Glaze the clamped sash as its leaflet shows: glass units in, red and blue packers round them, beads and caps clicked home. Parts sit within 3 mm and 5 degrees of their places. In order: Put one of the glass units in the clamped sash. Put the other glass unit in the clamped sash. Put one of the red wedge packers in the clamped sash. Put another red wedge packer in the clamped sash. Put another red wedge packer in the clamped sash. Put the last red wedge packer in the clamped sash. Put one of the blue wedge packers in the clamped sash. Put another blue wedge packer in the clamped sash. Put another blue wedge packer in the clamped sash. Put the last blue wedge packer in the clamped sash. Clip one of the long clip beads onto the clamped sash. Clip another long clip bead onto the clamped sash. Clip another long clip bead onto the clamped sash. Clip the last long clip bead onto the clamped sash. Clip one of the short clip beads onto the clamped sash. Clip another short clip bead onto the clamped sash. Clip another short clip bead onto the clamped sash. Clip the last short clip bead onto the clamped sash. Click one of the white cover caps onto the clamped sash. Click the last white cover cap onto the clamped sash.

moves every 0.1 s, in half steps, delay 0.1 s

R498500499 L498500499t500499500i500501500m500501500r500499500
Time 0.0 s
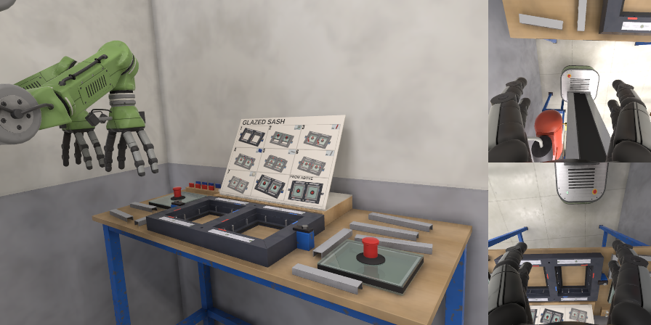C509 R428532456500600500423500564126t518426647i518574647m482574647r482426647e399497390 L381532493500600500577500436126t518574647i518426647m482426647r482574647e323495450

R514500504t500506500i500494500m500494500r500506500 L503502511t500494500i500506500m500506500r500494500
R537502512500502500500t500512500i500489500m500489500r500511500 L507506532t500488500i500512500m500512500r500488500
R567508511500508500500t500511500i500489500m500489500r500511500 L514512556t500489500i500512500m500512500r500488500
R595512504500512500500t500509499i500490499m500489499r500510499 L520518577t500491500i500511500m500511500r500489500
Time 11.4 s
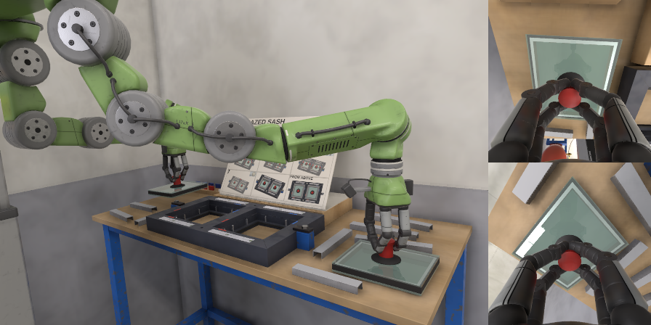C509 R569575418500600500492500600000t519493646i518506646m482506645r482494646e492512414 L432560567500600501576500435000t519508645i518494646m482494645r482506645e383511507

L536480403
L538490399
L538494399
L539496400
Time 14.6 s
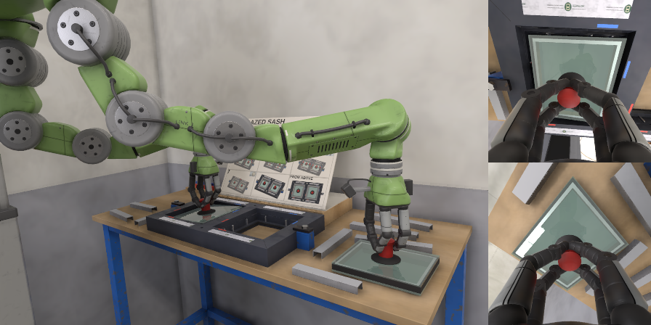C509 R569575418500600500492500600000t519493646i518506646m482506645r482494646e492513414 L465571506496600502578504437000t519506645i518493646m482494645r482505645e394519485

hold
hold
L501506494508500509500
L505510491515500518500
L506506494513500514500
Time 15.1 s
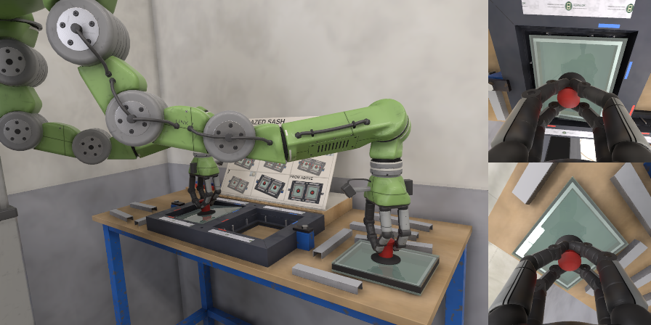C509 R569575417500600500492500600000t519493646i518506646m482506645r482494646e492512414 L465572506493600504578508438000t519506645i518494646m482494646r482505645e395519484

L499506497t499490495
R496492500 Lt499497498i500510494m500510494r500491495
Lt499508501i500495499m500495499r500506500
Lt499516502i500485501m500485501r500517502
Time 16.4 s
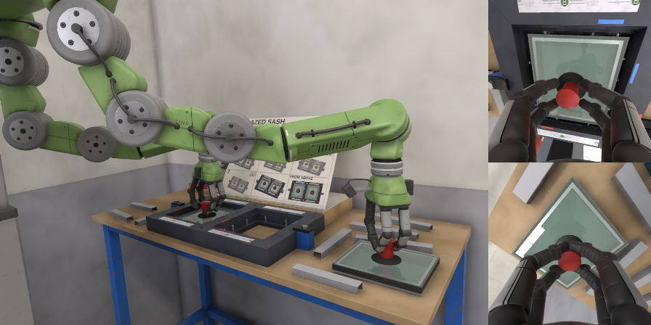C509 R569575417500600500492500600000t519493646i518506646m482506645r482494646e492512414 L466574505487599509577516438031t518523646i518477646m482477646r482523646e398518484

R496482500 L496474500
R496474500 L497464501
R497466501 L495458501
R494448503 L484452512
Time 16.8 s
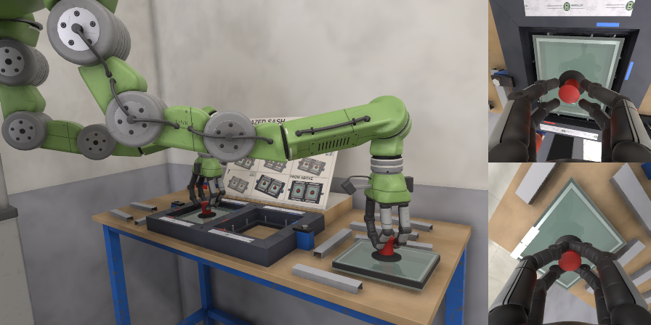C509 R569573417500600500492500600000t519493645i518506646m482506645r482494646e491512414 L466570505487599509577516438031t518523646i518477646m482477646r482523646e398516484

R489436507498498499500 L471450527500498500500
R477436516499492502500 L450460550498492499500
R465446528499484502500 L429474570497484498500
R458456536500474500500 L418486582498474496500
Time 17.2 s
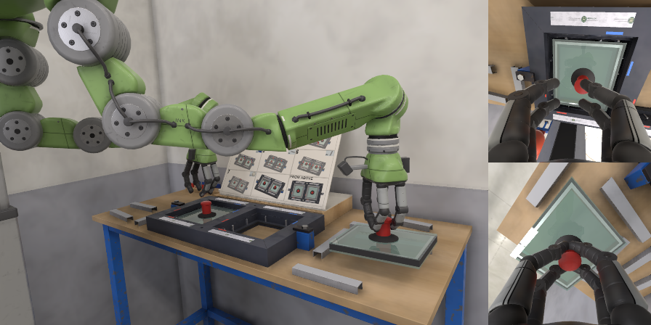C509 R567562419500600500489500599000t519493645i518506646m482506645r482494646e490509415 L461560511488599508579515440031t518523646i518477646m482477646r482523646e394511485

R452468539500466500500 L415494587499466495500
R449480540499462502500 L414500589497458494500
R451488541499462502500 L414500589498450492500
R450494543501462503500 L415500587498448492500
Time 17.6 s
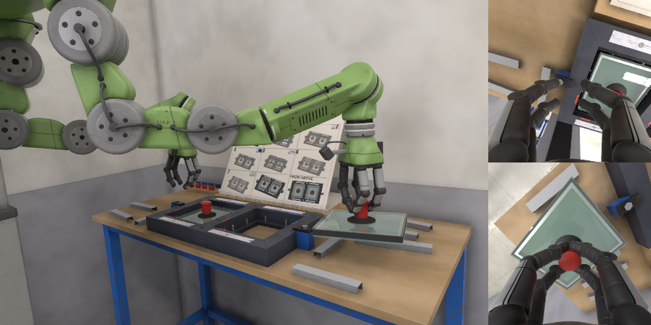C509 R558556427500600500467500594000t519493645i518506646m482506645r482494646e482509418 L443558529491600503591509460031t518523646i518477646m482477646r482523646e383513490

R449496544501462503500 L414500584498452492500
R448496542500462500500 L418502582500458493500
R448494542500462500500 L424500576501466494500
R448494542499462502500e463496511 L436500562502478497500e490506513
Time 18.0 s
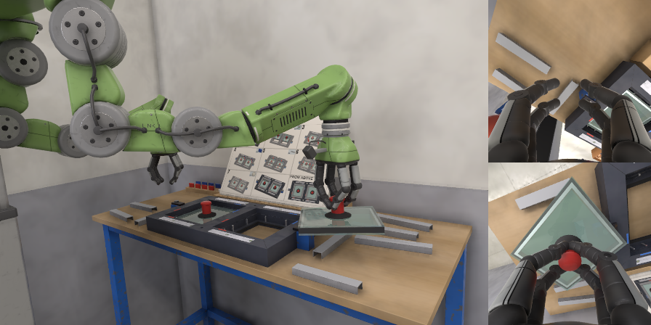C509 R548556436500600500442500582000t519493645i518506646m482506645r482494646e474510420 L426558547498600499600502494031t518523646i518477646m482477646r482523646e375516494

R450496543499464502500 L453500545503488499500
R451496541502464501500 L474498524502494501500
R451496541502464501500
R451494541500462500500
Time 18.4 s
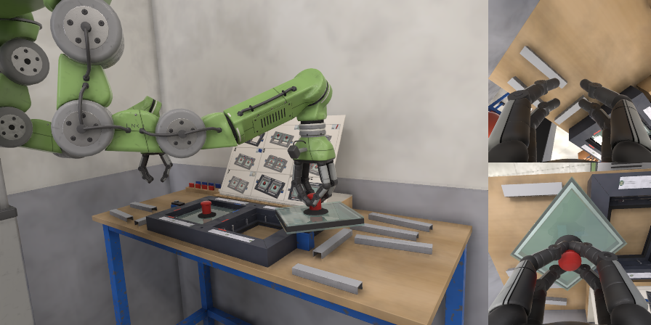C509 R537556445500600499422500563000t519493645i518506646m482506645r482494646e465510422 L416559557500600500600500506031t518523646i518477646m482477646r482523646e372516497

R449496540499462502500
R448494542502464501500
R450494543502464501500e475510507
R451496541500464500500e480514507
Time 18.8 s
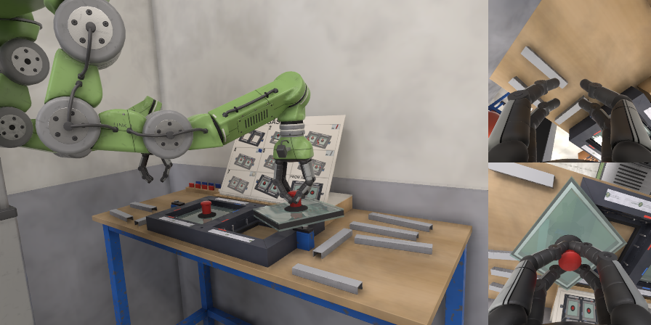C509 R527556454500600500408500539000t519493645i518506646m482506645r482494646e458511423 L416558557499600500600501506031t518523646i518477646m482477646r482523646e372516497

R451496541499464502500e478508506
R451496541501462503500e481510505 Le502498501
R451500541502462501500
R451506541500468500500
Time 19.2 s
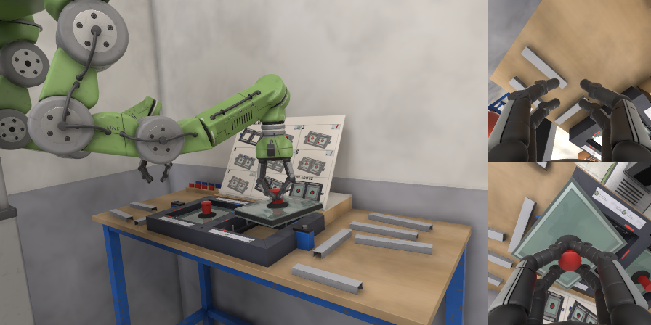C509 R516556463500600499401500512000t519493645i518506646m482506645r482494646e453514424 L416558557499600500600501506031t518523646i518477646m482477646r482523646e372516497

R453508537500472500500
R463514527
R476518518502494501500
R488510509
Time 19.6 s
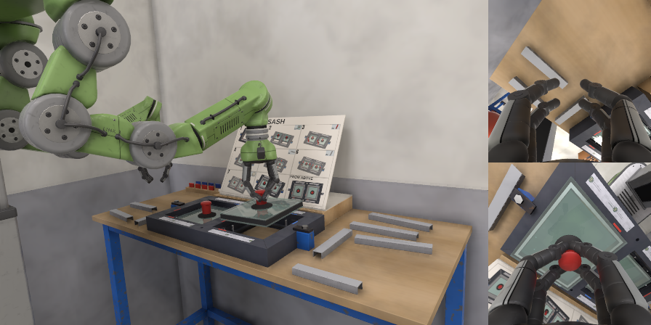C509 R507559471500600499400500492000t519493645i518506646m482506645r482494646e449516424 L415559557499600500600501506031t518523646i518477646m482477646r482523646e372516497

hold
hold
hold
hold
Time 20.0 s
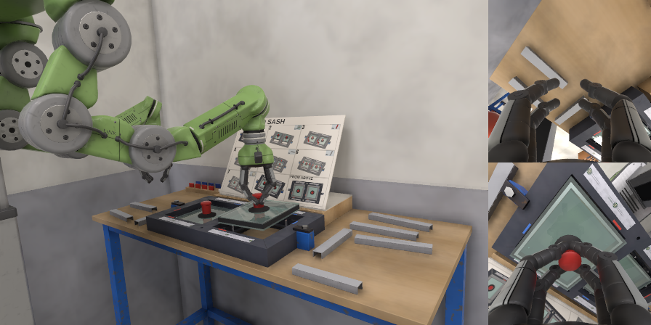C509 R506561472500600500400500491000t519493645i518506646m482506645r482494646e448517424 L416558557499600500600501506031t518523646i518477646m482477646r482523646e372516497

R498496499
R499498497
R499498497
hold
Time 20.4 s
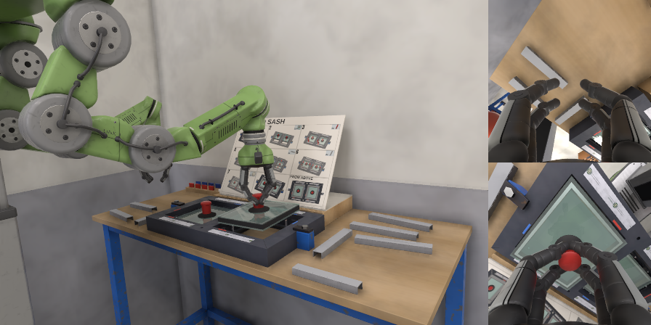C509 R506561472500600500400500491000t519493645i518506646m482506645r482494646e448517424 L416558557499600500600501506031t518523646i518477646m482477646r482523646e372516497

hold
L498498499
R497496498
R498504499500500504500
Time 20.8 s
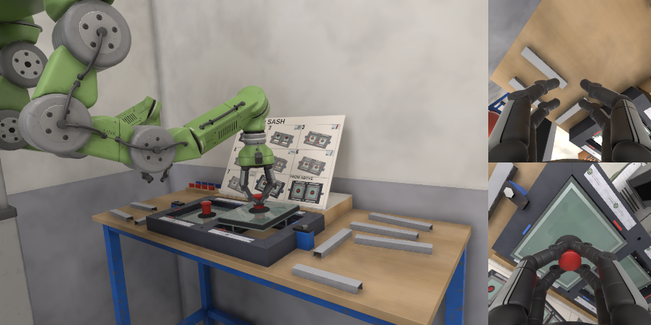C509 R506561472500600500400500491000t519493645i518506646m482506645r482494646e448517424 L416558557499600500600501506031t518523646i518477646m482477646r482523646e372516497

R500514500502500508500
R500522500
R498528499501500503500
R497528498
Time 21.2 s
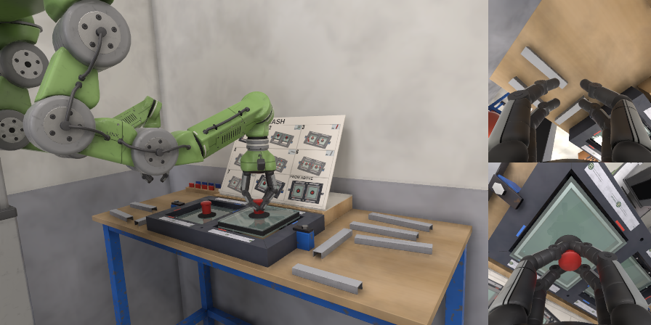C509 R506566472495600501400496491000t519493645i518506646m482506645r482494646e449519425 L416558557499600500600501506031t518523646i518477646m482477646r482523646e372516497

R497526498
R498516499
R498508499
hold
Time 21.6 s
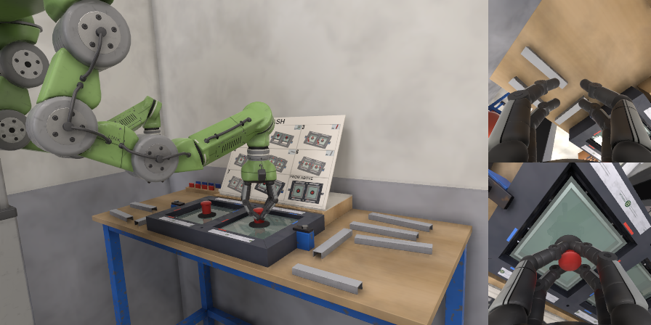C509 R506571472495600500401495491000t519493645i518506646m482506645r482494646e449522424 L416558557499600500600501506031t518523646i518477646m482477646r482523646e372516497

hold
hold
R499498497
R499500497500502500500
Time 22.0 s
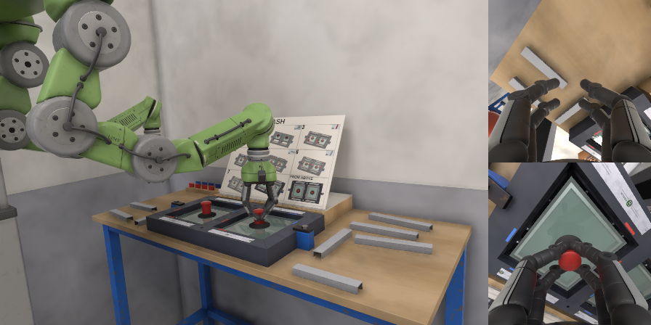C509 R506572472495600501401495491000t519493645i518506646m482506645r482494646e449522424 L416558557499600500600501506031t518523646i518477646m482477646r482523646e372516497

R501502498
R500504500500500500500i500483491r500517491
R498502499t500505497i500491495m500491495r500509495
Rt500493500i500506499m500505499r500494499
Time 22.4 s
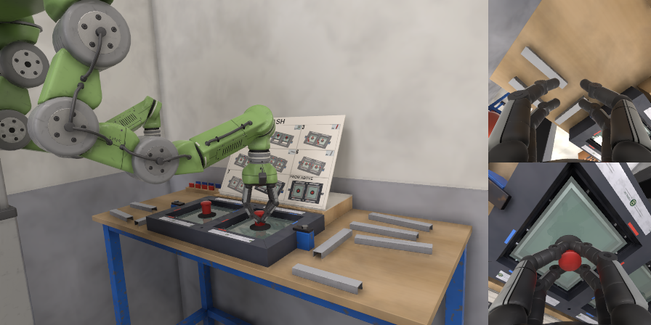C509 R506573472495600500400495492000t519493645i518506646m482506645r482494646e449523425 L416558557499600500600501506031t518523646i518477646m482477646r482523646e372516497

Rt499485501i500516501m500516501r500484501
Rt499484501i500518501m500518501r500483501
Rt500488501i500517502m500516502r500484502
Rt500496501i500507501m500506501r500494501
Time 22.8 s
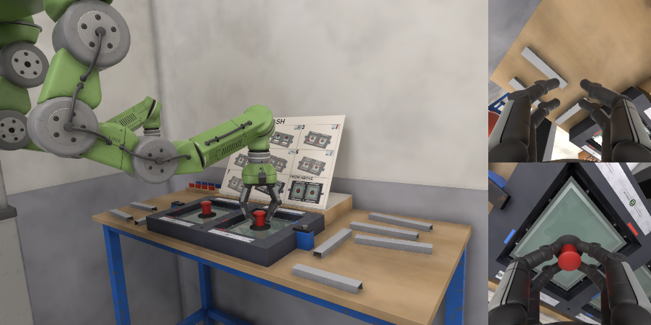C509 R506573472495600500400495492026t518478646i518520646m482520646r482480646e449523424 L416558557499600500600501506031t518523646i518477646m482477646r482523646e372516497

Ri500501500r500499500
Rt500501500m500499500
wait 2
R498488499 L498504520501490498500t500495500i500505500m500504500r500495500
R498474499 L498510543501478498500
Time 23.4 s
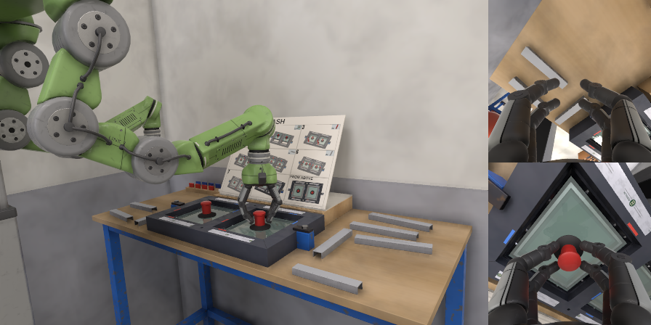C509 R506573472495600500400495492031t518477647i518524646m482523647r482477647e449523424 L416559557499600500600501507030t518523646i518477646m482477646r482523646e372516497

R498464499 L498514571500462500500i500505500m500504500r500495500
R499460497t500499500m500501500r500499500 L497518589500452500500t500496500i500505500m500504500r500495500
R505456487 L496522602503446499500m500504500
R512454472500502500500 L495522608503444499500t500496499i500505499m500505499r500495499
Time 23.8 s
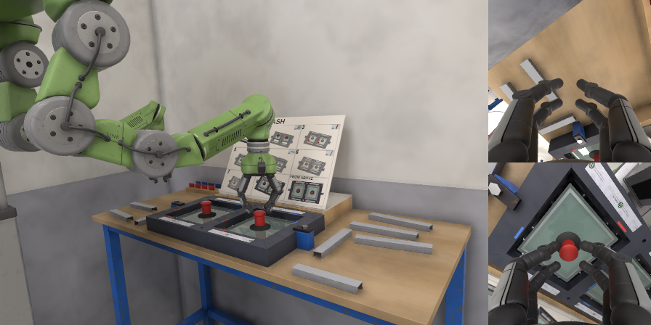C509 R506565471495600501400495492031t518476647i518524646m482524647r482476647e449520425 L415562574499600499593501536018t518517646i518483647m482482646r482517647e377517508

R520460445500506500500 L494520605503444499500t500499500i500501500m500501500r500499500
R534470418500514500500 L495518596503446499500m500501500
R541484401498522499500 L498514575505458499500m500500501
R544494396498530499500 L498508555505470499500
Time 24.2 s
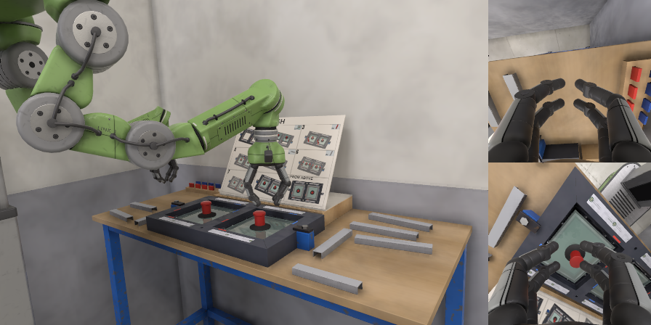C509 R512558458496600502400496499032t518476647i518524646m482524647r482476647e449515421 L414567596499600498572502569014t518515646i518485646m482484646r482515646e381514525

R545498394499538497500 L497504529503484499500
R546498393498544496500
R544500392496546495500
R545500394496544495500 L499498497503500499500
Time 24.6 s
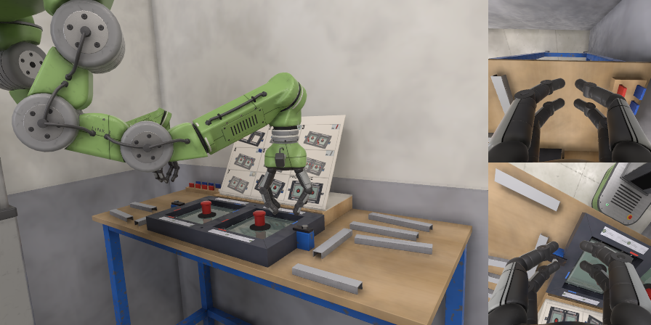C509 R522557436498600502404497528032t518476647i518524646m482524647r482476647e451515417 L414568601499600499565501576015t518515646i518485646m482485647r482515646e382512532

R543500402497538498500
R537498413497530498500
R529500429497522498500
R521498448497514498500
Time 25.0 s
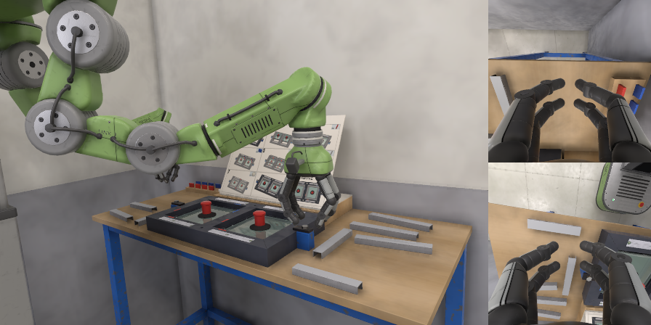C509 R531557416500600501414499551032t518476647i518524646m482524647r482476647e457516413 L414568601499600500565500576015t518515646i518485646m482485647r482515646e382512531

R512498472
R503498490
hold
hold
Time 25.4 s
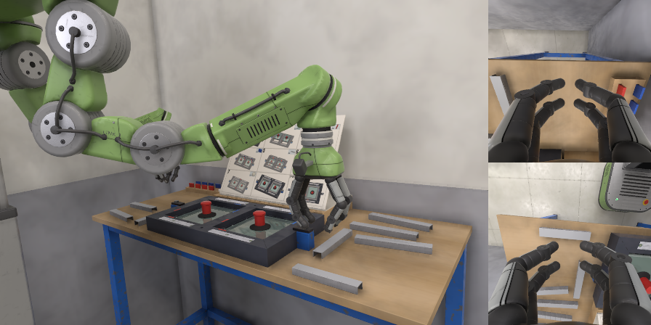C509 R534557411500600500416500555032t518476647i518524646m482524647r482476647e459516411 L414568601499600500565500576015t518515646i518485646m482485647r482515646e382512531

hold
hold
R498500499
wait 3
B504500500
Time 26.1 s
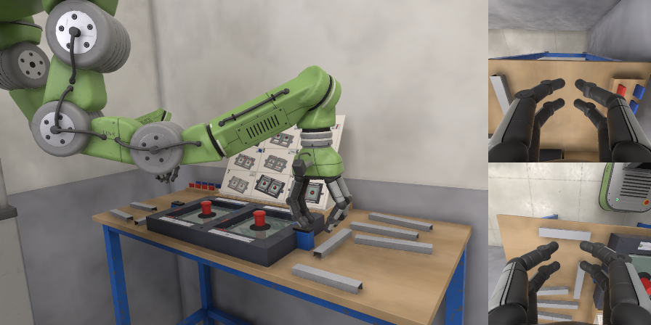C509 R534558411500600499416500555032t518476647i518524646m482524647r482476647e459516411 L414568601499600500565500576015t518515646i518485646m482485647r482515646e382512531

B513500500
B526500500
R503502506500500500500 B535500500
B538500500
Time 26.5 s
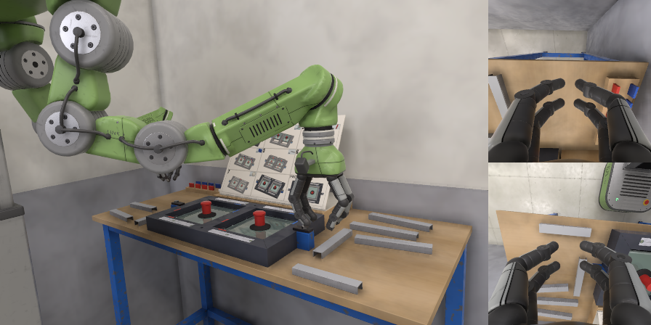C509 R536557414501600500416501555032t518476647i518524646m482524647r482476647e463516416 L417567604500600501565500576015t518515646i518485646m482485647r482515646e386512535

B534499500
B525499500
hold
hold
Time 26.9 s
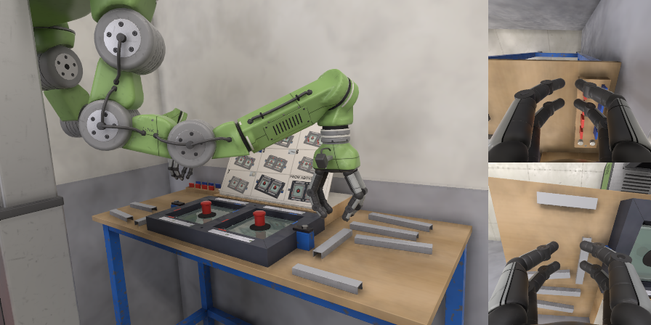C509 R548558428500600499416500555032t518476647i518524646m482524647r482476647e472516426 L428570617499600500565501576015t518515646i518485646m482485647r482515646e395512546

hold
hold
hold
hold
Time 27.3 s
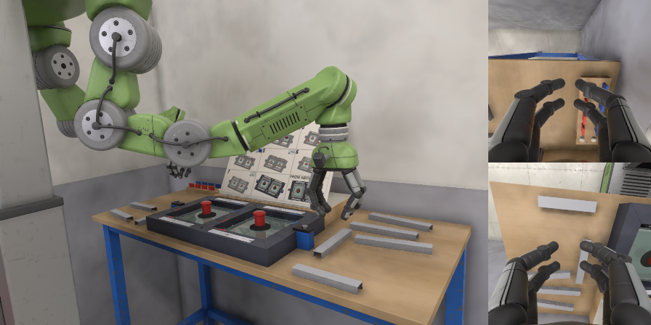C509 R546557425501600500417501555032t518476647i518524646m482524647r482476647e472516426 L426567615500600501565500576015t518515646i518485646m482485647r482515646e395513546

hold
hold
hold
hold
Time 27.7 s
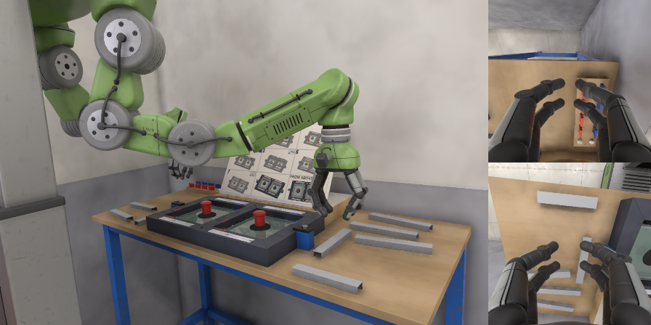C509 R547558427500600500416500555032t518476647i518524646m482524647r482476647e472516426 L428569617499600500565501576015t518515646i518485646m482485647r482515646e395512546

L513500514
L529506533
L533514535
L523520527
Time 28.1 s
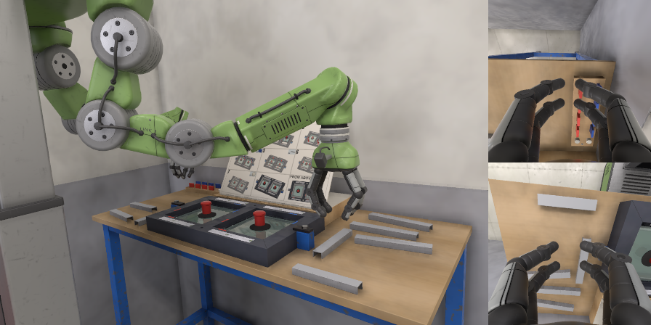C509 R546557426501600500416501555032t518476647i518524646m482524647r482476647e472516426 L430569619499600500565501576015t518515646i518485646m482485647r482515646e398509550

L511514513
hold
hold
hold
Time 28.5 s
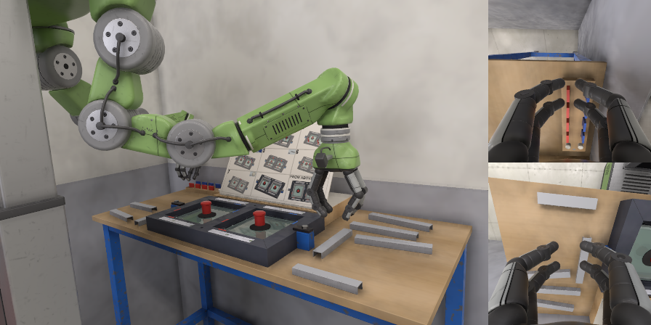C509 R547558427500600500416501555032t518476647i518524646m482524647r482476647e472516426 L433572623499600500565501576015t518515646i518485646m482485647r482515646e400506554

L498514496
L498528496501498498500
L498530496
L497520498
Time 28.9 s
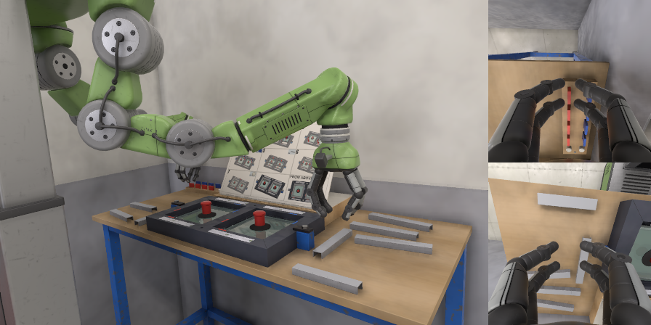C509 R547558427500600500416500555032t518476647i518524646m482524647r482476647e472516426 L433575623500600500565500576015t518515646i518485646m482485647r482515646e400507553

L497510498
hold
L499498497
Lt500498500i500502500m500503500r500498500
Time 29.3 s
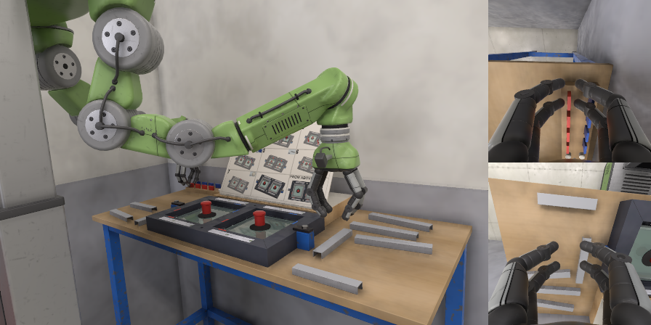C509 R547558427500600500416501555032t518476647i518524646m482524647r482476647e472516426 L433578623500600501564500577015t518515646i518485646m482485647r482515646e400508553

Lt500496500i500505500m500505500r500495500
Lt500496500m500506500
Lt500496500i500505500m500506500r500495500
Lt500496500i500505500m500506500r500495500
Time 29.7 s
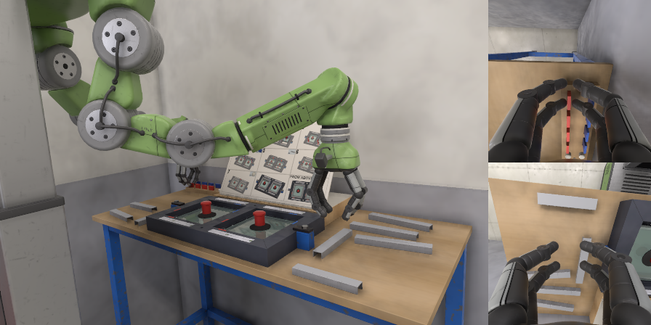C509 R547558427500600500416500555032t518476647i518524646m482524647r482476647e472516426 L433578623500600501564500577007t518511646i518489646m482489647r482511646e400508553

Lt500496500i500505500m500503499r500498500
Lt500496500i500505500m500501499r500500499
Li500501500m500503499r500498499
Lt500497498i500505497m500508497r500492497
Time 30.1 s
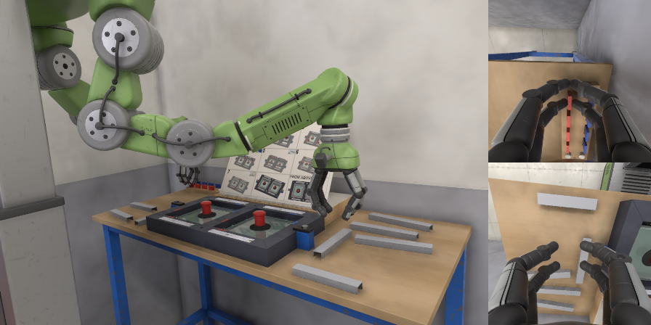C509 R547558427500600500416500555032t518476647i518524646m482524647r482476647e472516426 L433578623500600501564500577000t518507647i518493647m482491647r482511647e400508553

Lt500494496i500511494m500514494r500486495
Lt500495497i500510495r500487495
Lt500499500i500503499m500507498r500494498
Lt500499500i500503499
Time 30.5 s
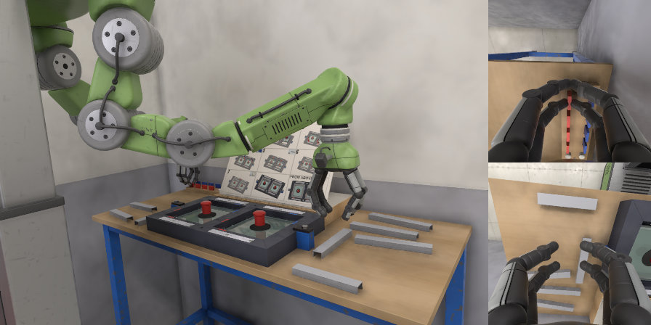C509 R547558427500600500416501555032t518476647i518524646m482524647r482476647e472516426 L433578623500600501564500577000t518507646i518495646m482492647r482509647e400508553

Lm500507497
L497492498
L497484498
L498478499
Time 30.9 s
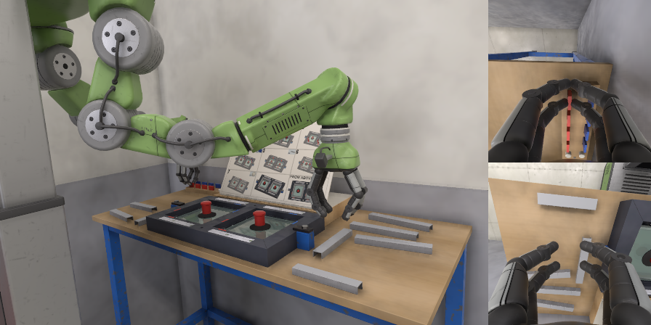C509 R547558427500600500416500555032t518476647i518524646m482524647r482476647e472516426 L433577623500600501564499577000t518507646i518494646m482492647r482510647e400508553

L498470496
L499456486
L499444469
L500448436
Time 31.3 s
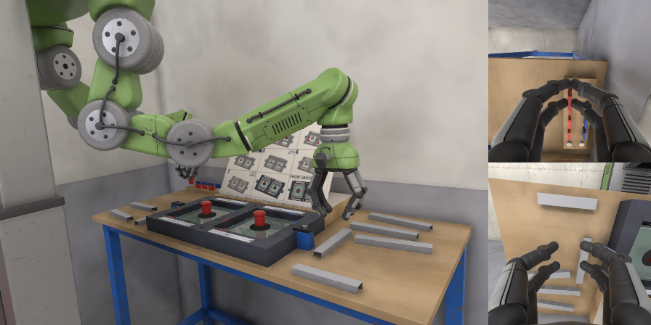C509 R547558427500600500416501555032t518476647i518524646m482524647r482476647e472516426 L433570621500600501564499577000t518507646i518494646m482491647r482510647e399508552

L503460403
L504478382
L503492375
L503500372
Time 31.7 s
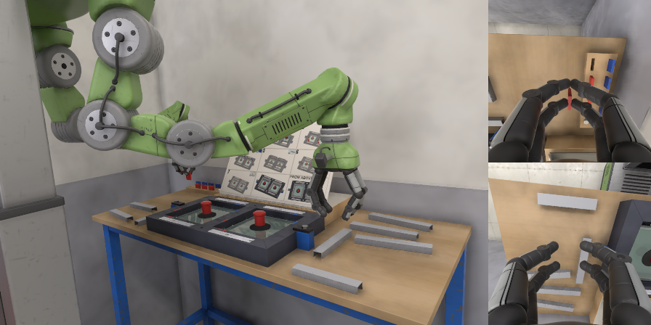C509 R547558426500600500416500555032t518476647i518524646m482524647r482476647e472516426 L434562601501600502564498577000t518507646i518494646m482492647r482510647e396516537

L504502370
L504502373
L503502372
L503502372
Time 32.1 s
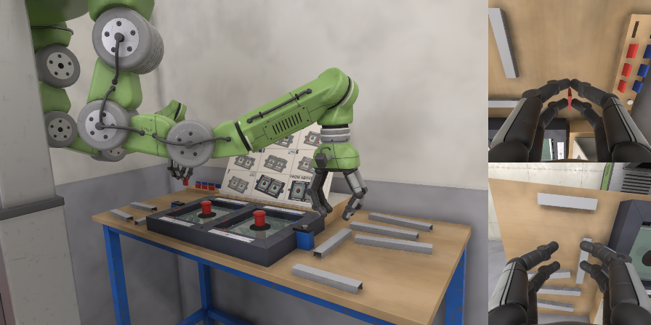C509 R547558427500600500416500555032t518476647i518524646m482524647r482476647e472516426 L435562573501600502564498577000t518507646i518494646m482492647r482510647e390523517

L504502370
L503500372
L503500372
L503502372
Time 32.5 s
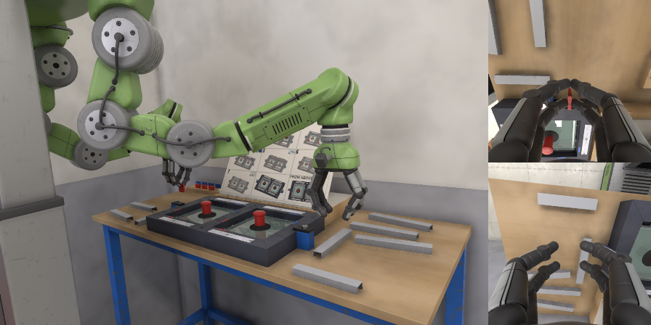C509 R547558426500600500416500555032t518476647i518524646m482524647r482476647e472516426 L437562546500600502564498577000t518507646i518494646m482492647r482510647e382526500

L503502372
L503502372
L502504376
L502508385
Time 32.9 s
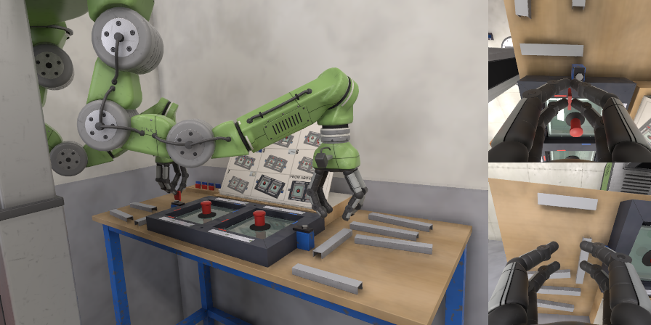C509 R547558426500600500416500555032t518476647i518524646m482524647r482476647e472516426 L438562519500600502564498577000t518507646i518494646m482492647r482509647e372527491

L501514399
L500522428
L498526455
L499518478
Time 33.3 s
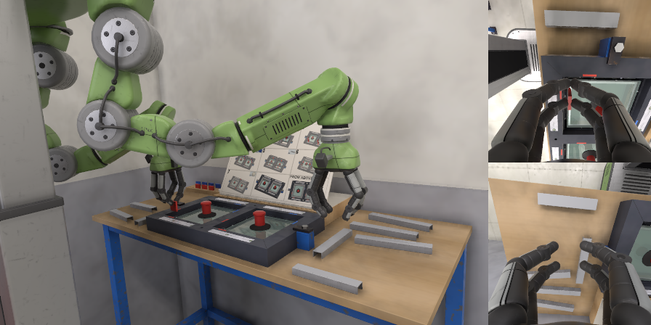C509 R547558426500600500416500555032t518476647i518524646m482524647r482476647e472516426 L439566500500600502564499577000t518507646i518494646m482492647r482510647e368531490

Le482464499
Le482460499
L496500500
hold
